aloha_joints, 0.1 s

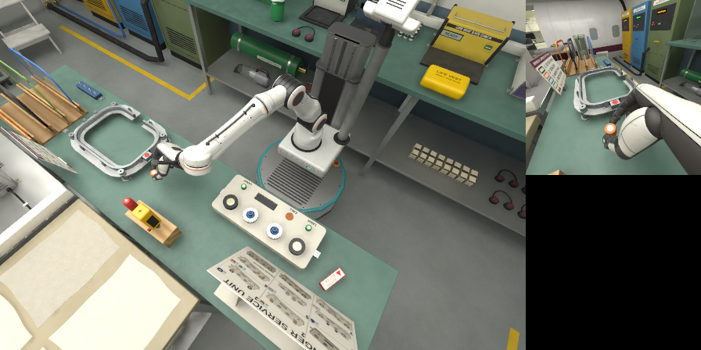R joints 12 29 70 -77 84 117, 741 -337 75, 53 -37 -77, -56 -83 1, 11, tips 22 43 175, 22 89 177, 9 62 94, -14 58 83, -30 58 76. Torso joints 272. Base. Camera 902 294 926, -41 -28 -87, -58 81 1
[0.201, 0.509, 1.226, -1.352, 1.459, 2.041, 0.08, 0.022, 0.043, 0.175, 0.022, 0.089, 0.177, 0.009, 0.062, 0.094, -0.014, 0.058, 0.083, -0.030, 0.058, 0.076, 0.272, 0.000, 0.000, 0.000]

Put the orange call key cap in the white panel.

[0.145, 0.390, 1.359, -1.343, 1.426, 2.051, 0.00, 0.022, 0.052, 0.173, 0.023, 0.080, 0.175, 0.009, 0.062, 0.091, -0.015, 0.059, 0.081, -0.030, 0.058, 0.073, 0.272, 0.000, 0.000, 0.000]
